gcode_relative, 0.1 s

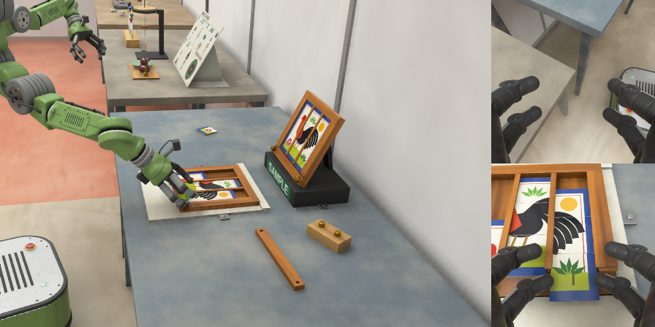R 460 -654 835, 68 -19 -71, -26 -97 1, 61, tips 18 -38 140, 18 39 140, -18 30 140, -18 -29 139. L 494 336 945, 18 -68 -71, -97 -26 0, 70, tips 18 43 145, 18 -43 145, -18 -43 145, -18 42 146. Base. Camera -51 -1725 1510, 48 76 -44, 86 -51 7

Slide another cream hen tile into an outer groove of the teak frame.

T1 G91 G1 X-1.3 Y0.8 Z1.6 A0.0 B0.0 C0.0 S70.0
T1 M100 (index) 0.0 1.9 0.6
T1 M100 (middle) 0.0 3.6 3.7
T1 M100 (ring) 0.0 -4.1 3.6
T2 G91 G1 X0.0 Y0.0 Z0.0 A0.0 B0.0 C0.0 S69.5
